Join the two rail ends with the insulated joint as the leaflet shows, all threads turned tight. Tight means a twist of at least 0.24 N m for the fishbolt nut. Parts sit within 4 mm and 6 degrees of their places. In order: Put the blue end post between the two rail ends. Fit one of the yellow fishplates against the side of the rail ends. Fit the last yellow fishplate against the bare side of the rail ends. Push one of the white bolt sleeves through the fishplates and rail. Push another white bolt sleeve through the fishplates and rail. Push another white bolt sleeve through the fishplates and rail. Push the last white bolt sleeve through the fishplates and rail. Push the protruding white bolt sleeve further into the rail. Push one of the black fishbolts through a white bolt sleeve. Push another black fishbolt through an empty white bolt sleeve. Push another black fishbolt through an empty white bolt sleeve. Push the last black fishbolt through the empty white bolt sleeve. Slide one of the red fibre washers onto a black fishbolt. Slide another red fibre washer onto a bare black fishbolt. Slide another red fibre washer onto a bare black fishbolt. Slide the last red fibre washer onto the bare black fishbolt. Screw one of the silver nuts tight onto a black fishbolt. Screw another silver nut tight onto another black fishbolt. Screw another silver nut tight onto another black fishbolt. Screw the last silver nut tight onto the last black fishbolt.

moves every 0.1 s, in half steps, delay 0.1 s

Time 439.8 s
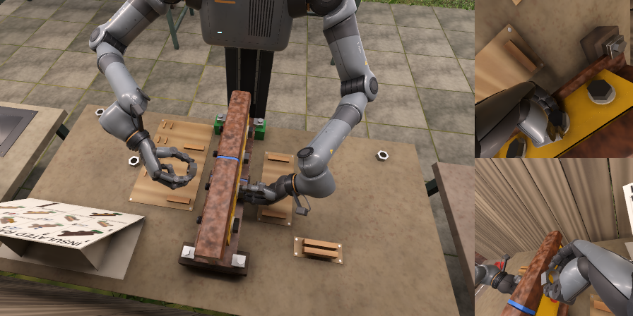C558 R463649330594535501493521402030t516523623i526569624m506569624r487542557e392626440 L504670324401500516500400499030t516478623i526431624m506432624r487460562e595635397

R462598511518524453500
R468584511516522461500
R482564508511516472500 Lr500499497
R493546504507510481500
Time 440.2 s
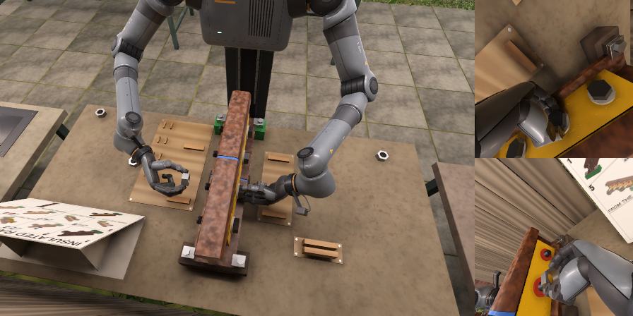C558 R457665331599508488486534407030t517523623i526569624m506569624r486543557e400636447 L504670324401500516500400499030t516478623i526431625m506432624r487459560e595635397

R508528500505506489500
R517516498
R515506498 Lr500499499
hold
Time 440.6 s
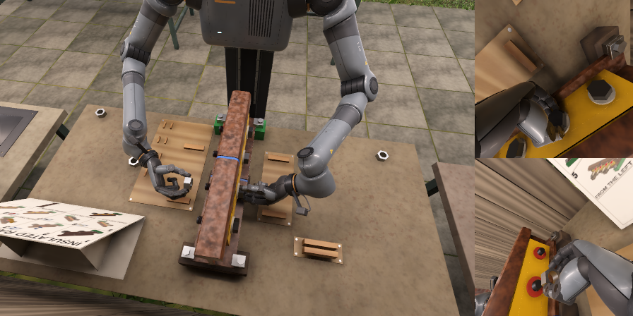C558 R459671331599501485486538409030t517523623i526569624m506569624r486543557e405641448 L504670324401500516500400499030t516478623i526431625m506432624r487458557e595635397

hold
hold
R513498499
R528498497
R539498493499498498500
